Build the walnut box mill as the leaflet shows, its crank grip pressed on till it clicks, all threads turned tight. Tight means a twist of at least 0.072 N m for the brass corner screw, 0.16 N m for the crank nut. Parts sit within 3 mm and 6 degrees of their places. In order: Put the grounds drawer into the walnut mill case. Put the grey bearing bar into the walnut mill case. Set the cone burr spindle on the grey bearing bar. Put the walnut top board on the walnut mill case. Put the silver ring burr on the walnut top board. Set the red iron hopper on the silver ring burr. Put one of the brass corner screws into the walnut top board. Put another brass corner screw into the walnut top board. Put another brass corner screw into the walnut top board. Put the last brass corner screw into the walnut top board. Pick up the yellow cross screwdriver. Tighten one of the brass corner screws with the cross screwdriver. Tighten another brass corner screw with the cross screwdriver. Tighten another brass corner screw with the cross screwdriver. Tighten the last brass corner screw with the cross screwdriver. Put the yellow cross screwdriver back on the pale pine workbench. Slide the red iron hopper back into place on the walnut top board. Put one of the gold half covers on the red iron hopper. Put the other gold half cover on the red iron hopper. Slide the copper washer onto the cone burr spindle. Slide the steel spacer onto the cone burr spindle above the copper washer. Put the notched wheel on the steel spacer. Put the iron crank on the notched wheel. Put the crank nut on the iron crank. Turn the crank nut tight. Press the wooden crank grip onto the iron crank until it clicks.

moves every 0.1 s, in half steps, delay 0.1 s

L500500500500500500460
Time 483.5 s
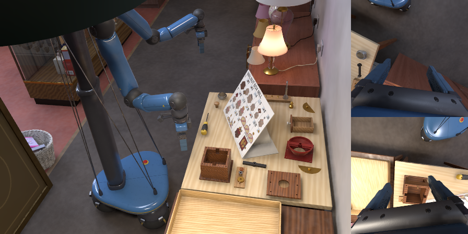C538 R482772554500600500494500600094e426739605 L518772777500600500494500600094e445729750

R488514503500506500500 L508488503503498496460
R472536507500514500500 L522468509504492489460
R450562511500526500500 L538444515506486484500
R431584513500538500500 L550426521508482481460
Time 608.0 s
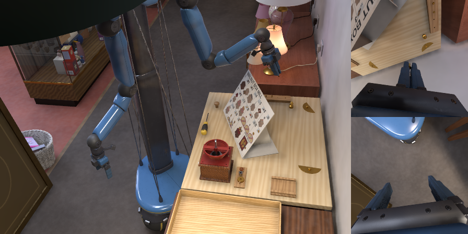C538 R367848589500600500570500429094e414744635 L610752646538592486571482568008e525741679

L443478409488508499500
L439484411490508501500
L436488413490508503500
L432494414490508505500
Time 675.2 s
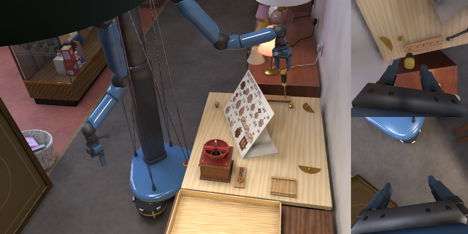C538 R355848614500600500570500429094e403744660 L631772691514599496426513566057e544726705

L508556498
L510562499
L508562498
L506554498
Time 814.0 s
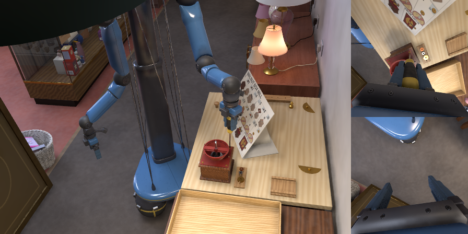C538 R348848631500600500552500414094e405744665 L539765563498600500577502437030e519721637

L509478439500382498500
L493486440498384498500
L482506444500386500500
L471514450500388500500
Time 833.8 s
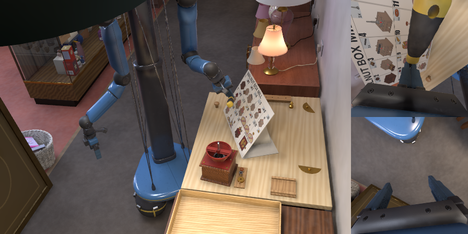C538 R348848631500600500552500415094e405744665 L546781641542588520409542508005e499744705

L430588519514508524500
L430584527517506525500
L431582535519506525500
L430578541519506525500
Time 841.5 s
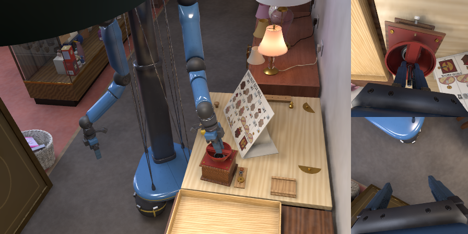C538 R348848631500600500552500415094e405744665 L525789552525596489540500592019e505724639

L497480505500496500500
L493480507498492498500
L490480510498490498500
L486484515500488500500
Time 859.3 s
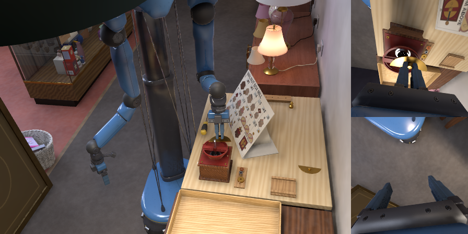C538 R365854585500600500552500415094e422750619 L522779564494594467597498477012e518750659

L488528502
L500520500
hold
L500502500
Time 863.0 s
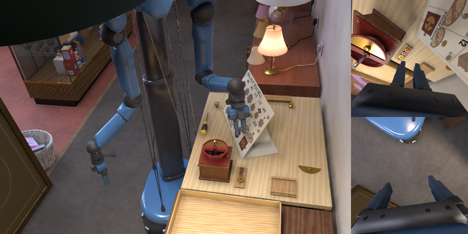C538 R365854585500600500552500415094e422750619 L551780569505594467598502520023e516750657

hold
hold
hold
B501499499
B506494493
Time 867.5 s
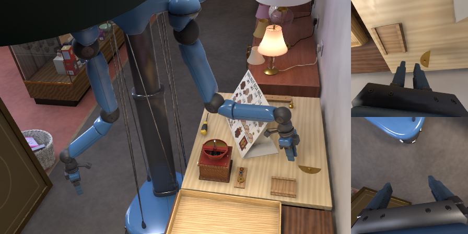C538 R334854573500600500532500405094e396750594 L611798539525596485553500585023e526744587

L591544520498472494500
L584550519498474494500
L565556516498478494500
L546558511498482496500
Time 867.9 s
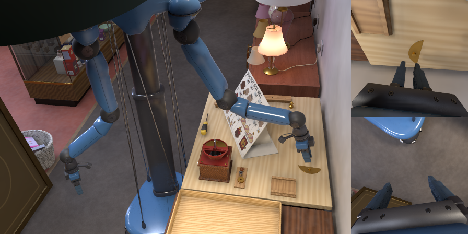C538 R334854573500600500532500405094e396750594 L629808543531594489535500594023e539738583

L524546505499488498500
L506532500499494498500
L497518499
hold
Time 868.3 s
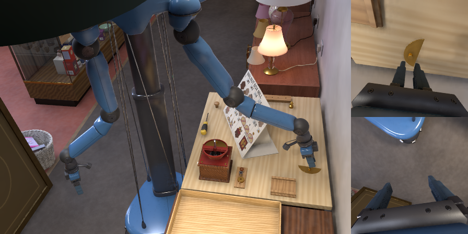C538 R334854573500600500532500405094e396750594 L632816544532594490529500596023e544734582

hold
hold
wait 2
L499500498
hold
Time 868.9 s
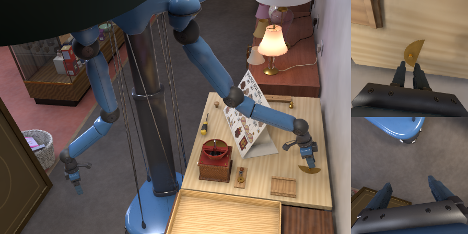C538 R334854573500600500532500405094e396750594 L632816544533594490530500596023e544734582

hold
L500502500
L500506500
L501522502
L501540502
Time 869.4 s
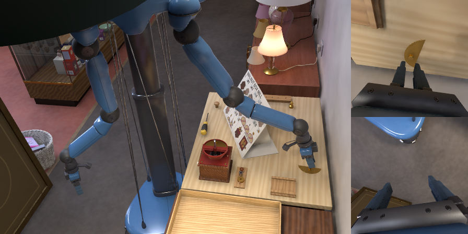C538 R334854573500600500532500405094e396750594 L632817544533594490530500596023e545734581

L501542502
L500532500
hold
L500504500
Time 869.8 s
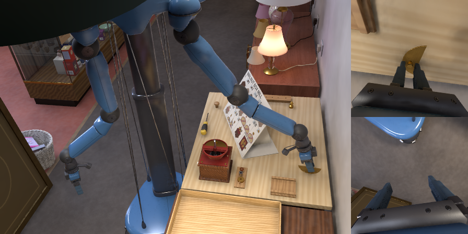C538 R334854573500600500532500405094e396750594 L632824544533594490529500596023e549730579

hold
L498500501500500500477
hold
L500502500
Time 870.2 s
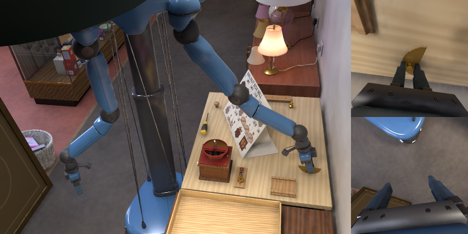C538 R334854573500600500532500405094e396750594 L632824544533594490530500596023e549730579

hold
hold
hold
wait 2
L500488500
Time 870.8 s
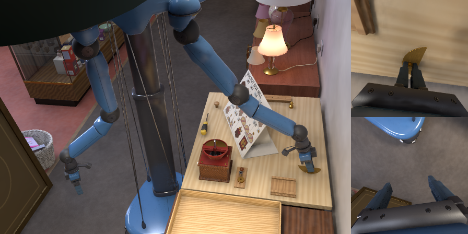C538 R334854573500600500532500405094e396750594 L632824544533594490530500596012e549730579

L497472499
L483456496500502500500
L466444491500504500500
L442440485500504500500
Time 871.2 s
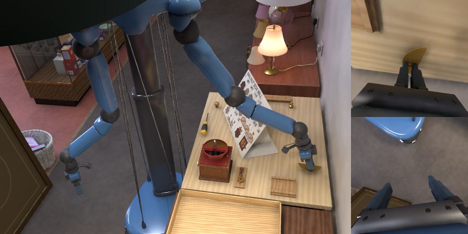C538 R334854573500600500532500405094e396750594 L629817544532594490531500595012e540737583

L422440481500506500500
L410446477500506500500
L404454473500506500500
L400462473501506502500
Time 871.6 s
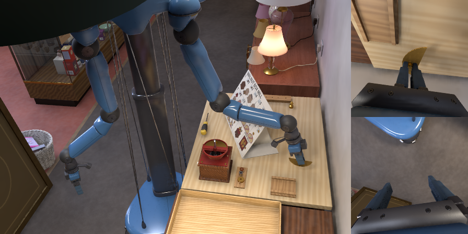C538 R334854573500600500532500405094e396750594 L612804539532594488534500594012e522745587

L398466474501506502500
L398470474498506501500
L398474474498506501500
L397476472501508502500
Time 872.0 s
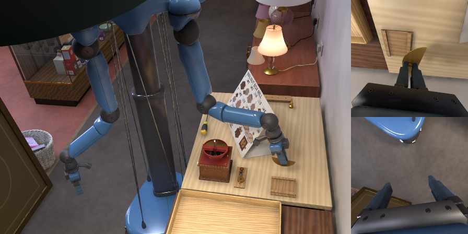C538 R334854573500600500532500405094e396750594 L590796533532594486539500592012e509749593

L397478472501508502500
L395480473500506500500
L394480471498506501500
L394482471498508501500
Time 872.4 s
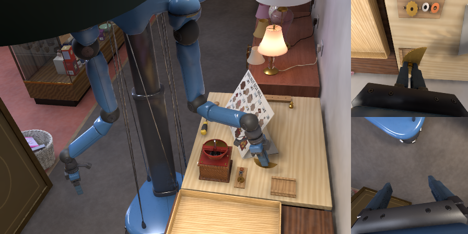C538 R334854573500600500532500405094e396750594 L567791527531594485543500590012e500750599

L394484471501508502500
L395484473501508502500
L394486471498508501500
L394488471498508501500
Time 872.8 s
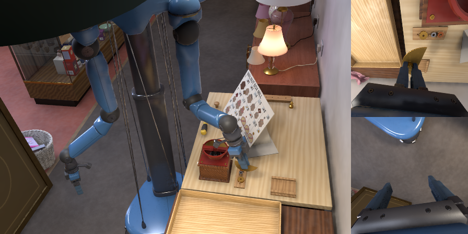C538 R334854573500600500532500405094e396750594 L543787522530594483548500587012e497750604

L394488471501506502500
L392488472501506502500
L392488470500508500500
L394488469498508501500
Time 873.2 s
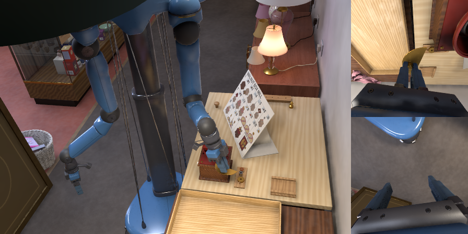C538 R334854573500600500532500405094e396750594 L520783515529594482553500585012e498750602

L394490471498506501500
L392490472501506502500
L392490470501508502500
L392492470500506500500
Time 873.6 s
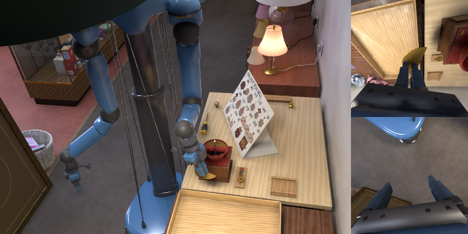C538 R334854573500600500532500405094e396750594 L497781509528594480557500582012e496750594

L392492470500506500500
L392492472498506501500
L398492474499506503500
L419494478501504502500
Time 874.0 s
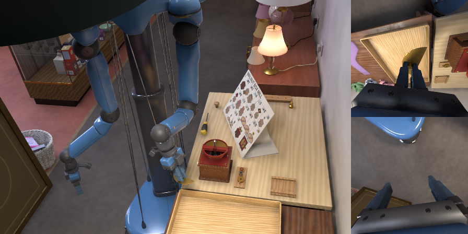C538 R334854573500600500532500405094e396750594 L474779503528594478561501579012e488748584

L445496484
L473500492
hold
hold
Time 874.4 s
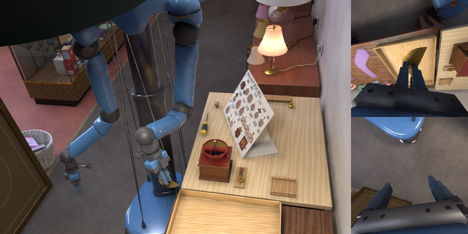C538 R334854573500600500532500405094e396750594 L463778500527594478562501579012e485746580

hold
hold
hold
B499501504
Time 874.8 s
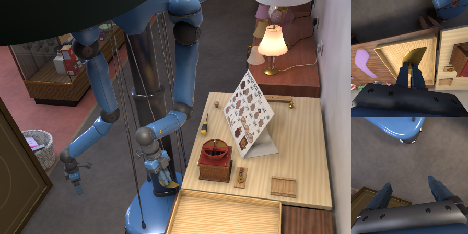C538 R334854573500600500532500405094e396750594 L463778500527594478562501579012e485746580

B495503514
L501500502 B488507530
B482510544
L505498507498502501500 B478513556
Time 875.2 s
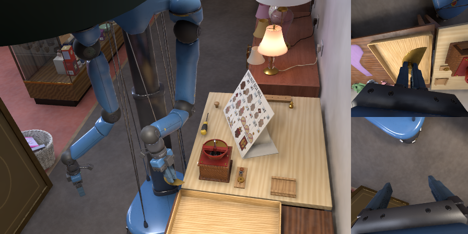C538 R339855568500600500540500408094e400750595 L475778507529594481555500584012e490746588

B475515564
B473516568
B473515568
B474514565
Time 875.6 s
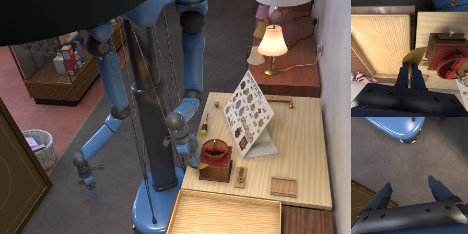C538 R357854562500600500558500418094e411750599 L502778529532594486537501593012e500746612

B477512558
B482510548
B488507534
B493504519
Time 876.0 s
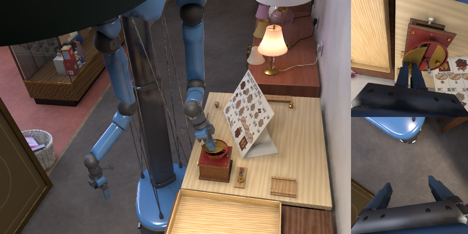C538 R370854559500600500569500428094e417750604 L518777548534594491523501597012e504746629

hold
hold
hold
hold
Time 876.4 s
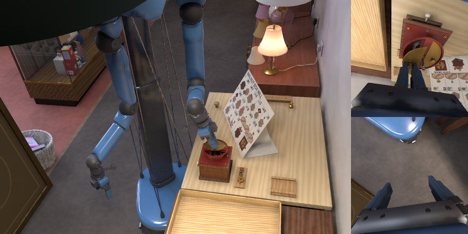C538 R370854558500600500570500428094e418750604 L519778549534594492522501597012e504746630

hold
hold
L500514502
L496528500
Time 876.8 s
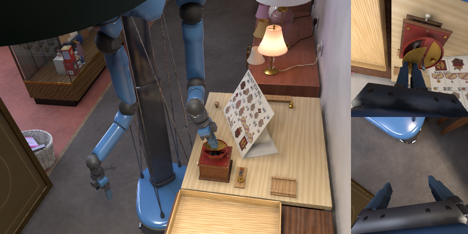C538 R371854558500600500570500428094e418750604 L519779549534594491522501598012e504746631

L496528498
L498522498
L500512500
hold
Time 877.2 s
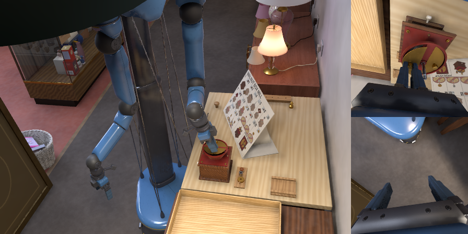C538 R370854558500600500570500428094e418750604 L518784549534594492522501597012e504747632

hold
hold
L500502500
L500504498502498500500
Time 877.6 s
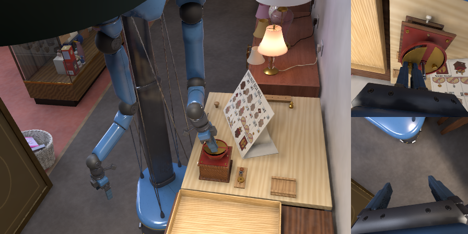C538 R370854558500600500570500428094e418750604 L518783549534594491522501597012e504747632

L500506498
L500508500
L500512500
L500512500
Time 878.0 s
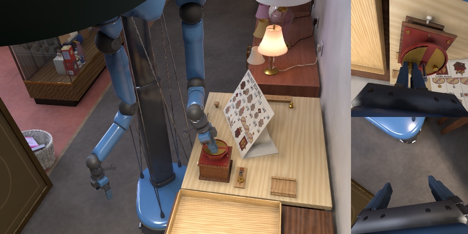C538 R370854558500600500570500428094e418750604 L518785549534594493521500598012e504747631

L500512500
L500510502
L500506502
hold
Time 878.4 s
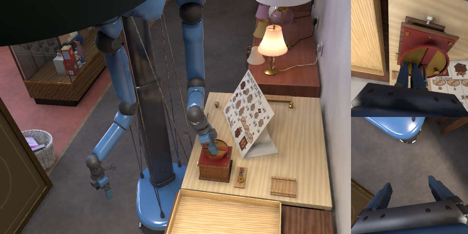C538 R370854558500600500570500428094e418750604 L518787549534594492521500598012e504747632

hold
L500504500500500500511
hold
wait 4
L500496498
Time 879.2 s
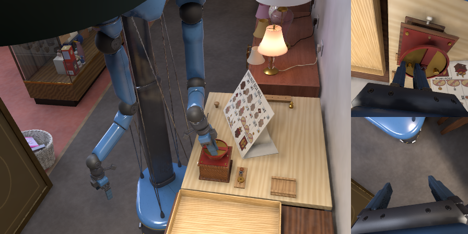C538 R370854558500600500570500428094e418750604 L518787549534594493521500598023e504747632

L500484500
L500468500
L500454500
L500444500500500500508
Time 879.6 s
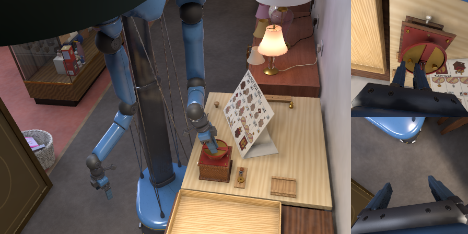C538 R370854558500600500570500428094e418750604 L518781549534594492521500598023e504746630

L502444500500504500500
L510454498498510500500
L524466497496518502500
L538478498496526502500
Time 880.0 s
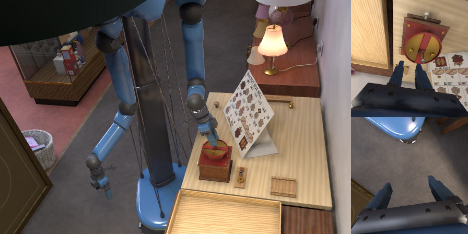C538 R370854558500600500570500428094e418750604 L521770548532594488529502596031e504746629

L548490500496532500500
L556504501496540498500
L566518499498548496500
L568534499500554494500
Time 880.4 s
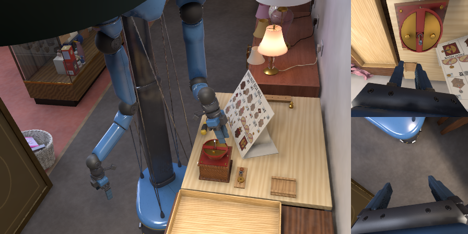C538 R370854558500600500570500428094e418750604 L533770548528593477556504583031e508747635

L562546499502556492500
L550556500504558492500
L540564500508558494500
L532570502510556494500
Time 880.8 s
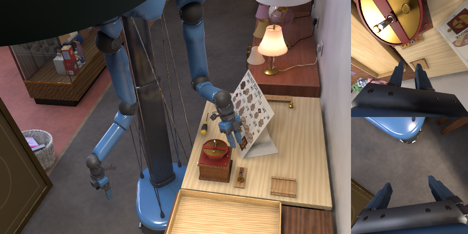C538 R370854558500600500570500428094e418750604 L545782548520593470586498551031e510748640

L524572503512556497500
L518576505514556499500
L512580503516556503500
L506580504516554505500
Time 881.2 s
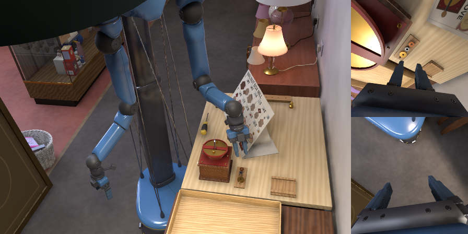C538 R370854558500600500570500428094e418750604 L549799549508596474599495510031e513748637

L502572504514546505500
L500562504512536507500
L500546502508522504500
L500528502506510502500
